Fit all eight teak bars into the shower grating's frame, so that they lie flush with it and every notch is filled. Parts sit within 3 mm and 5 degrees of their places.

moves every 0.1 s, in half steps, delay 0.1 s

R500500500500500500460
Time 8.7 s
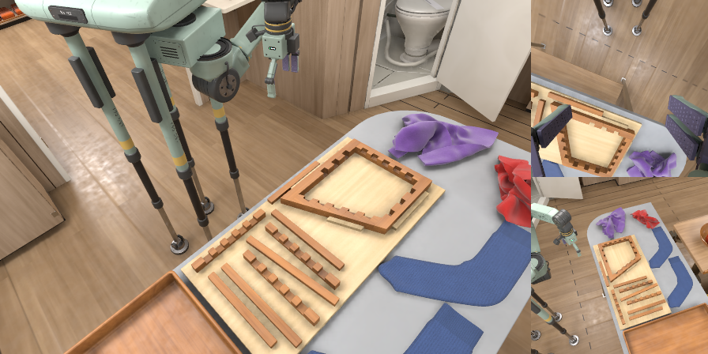C548 R499627448500600500541500591120e508597533

R494502486500500500460
R484502465500500500460
R473506439500496500460
R463510418500492500460e541470415
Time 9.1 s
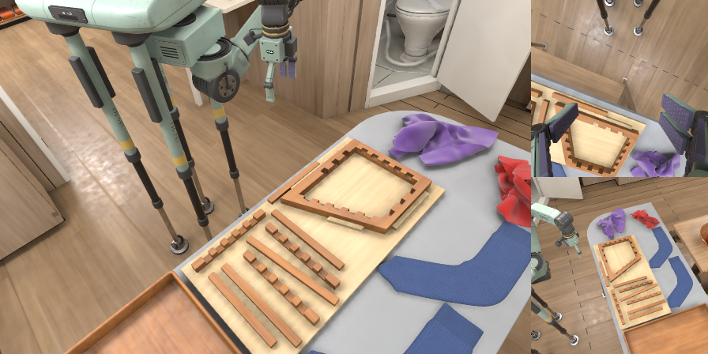C548 R497627443500600500541500591103e509595530

R457514404500488500460e569494383
R454518393498484499460e577512358
R450520391497478501460e569522347
R449522393497474501460e551524347
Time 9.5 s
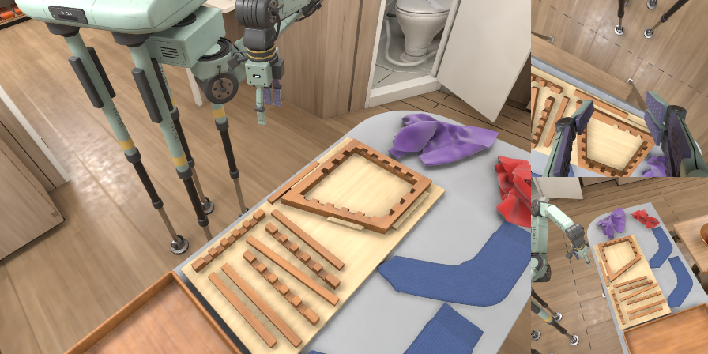C548 R488630423500600501532499595067e521591506

R449524393499468502465e531518352
R453528395498462499500e513516365
R453530395498456499500e501518366
R451534394498452499500e490518374
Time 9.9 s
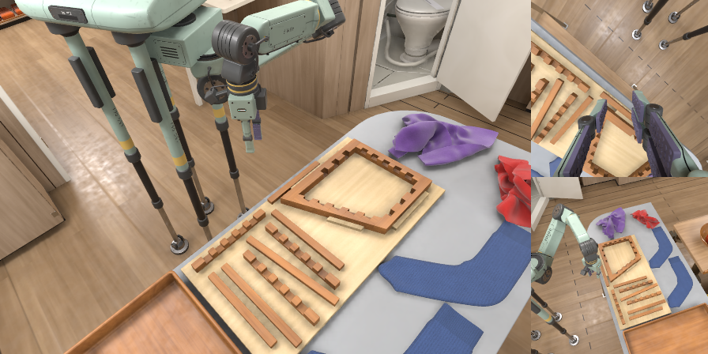C548 R477636400500600501507499600031e528595475

R453534398497448501500e484520386
R454538400497446501500e477518396
R459542405497444501500e473524403
R461548410498442499500e471528411
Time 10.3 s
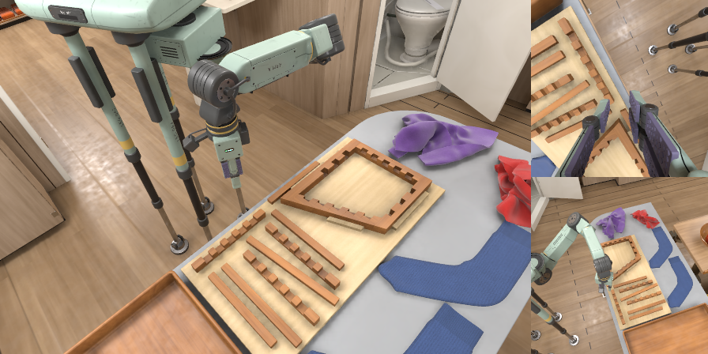C548 R467643378500600501470499595027e525598449

R462556416498444499500e468520423
R464564421498450499500e467516434
R474560442496464500500
R485556463496480500500
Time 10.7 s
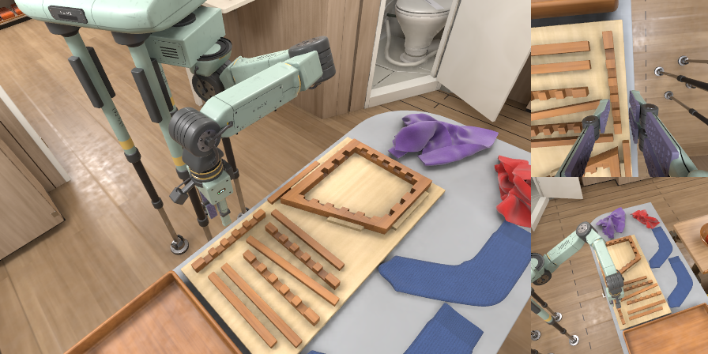C548 R459655361500600502436499577027e518603431

R496538482
R499518493
hold
hold
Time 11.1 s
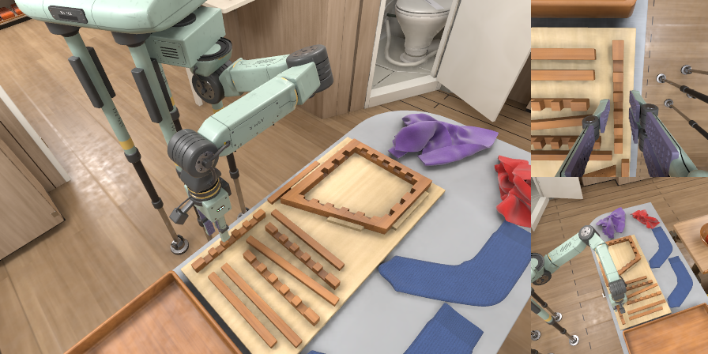C548 R458662358500600500432500574027e516606427

R502502501
R504520500500498500500
R504540500
R504548500
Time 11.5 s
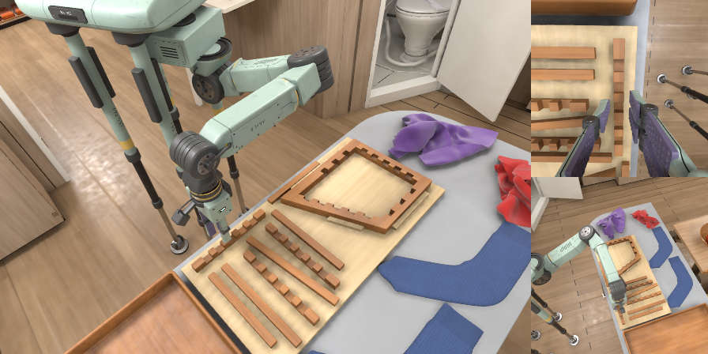C548 R458665358500600500432500573027e516606427

R502542501
R500524500
hold
R500502500
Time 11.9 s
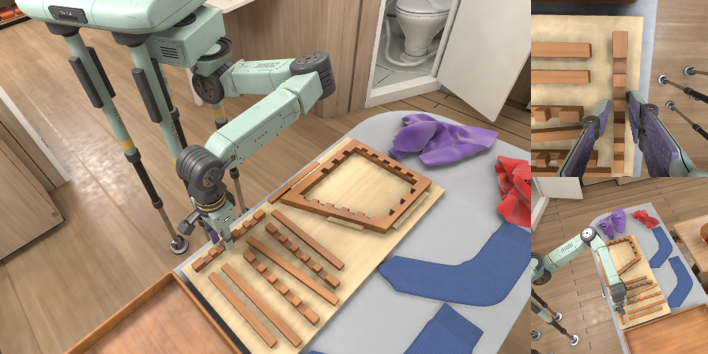C548 R459672358500600500432500573027e518610426

R500500500500500500473
hold
hold
hold
hold
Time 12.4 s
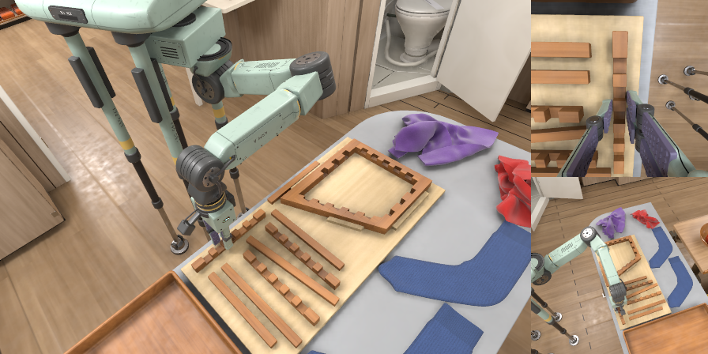C548 R459672358500600500432500573018e518610426

hold
hold
hold
hold
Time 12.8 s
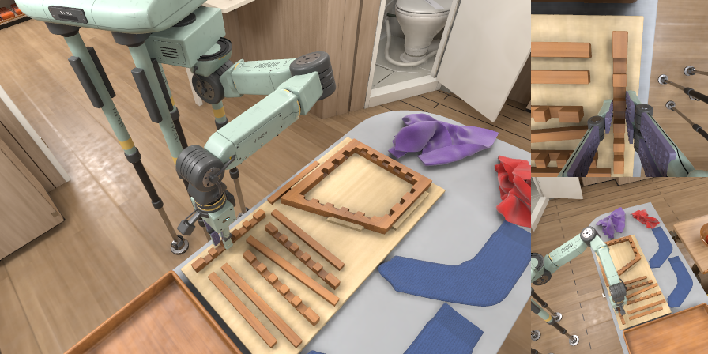C548 R459672358500600500432500573017e518610426

hold
R507470504500498500500
R520442510500492500500
R553440525500476500500e524482546
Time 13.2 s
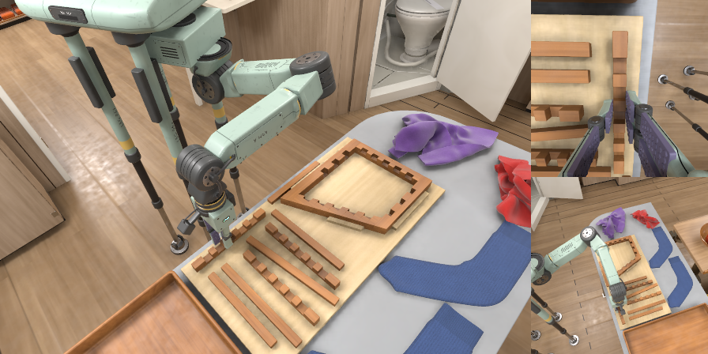C548 R459670358500600500431500573017e518609427

R588456538500462500500e544508563
R609476547502454501500e551512580
R616492550502450501500
R616500550503450499500
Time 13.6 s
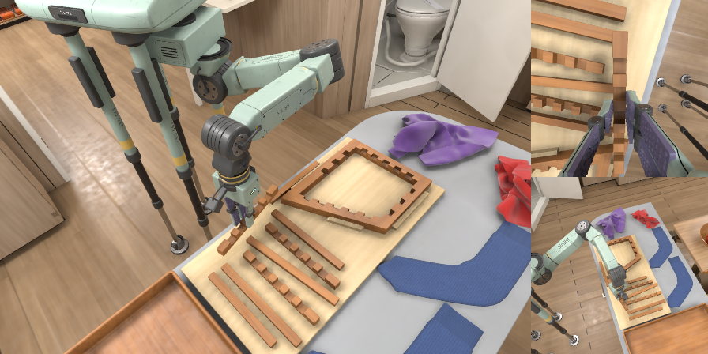C548 R476660365500600499416500554017e526608440

R616500550503450499500
R616500550501450498500
R618500551501450498500
R613500551501452498500
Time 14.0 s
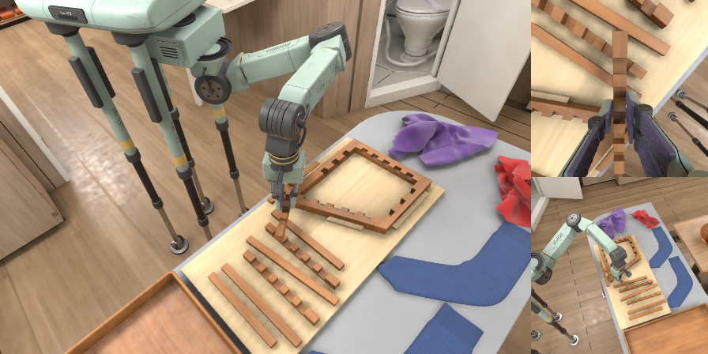C548 R501660376500600500402500519017e532608461

R616500550503450499500
R618500551503450499500
R618500551500450500500
R613500551500450500500
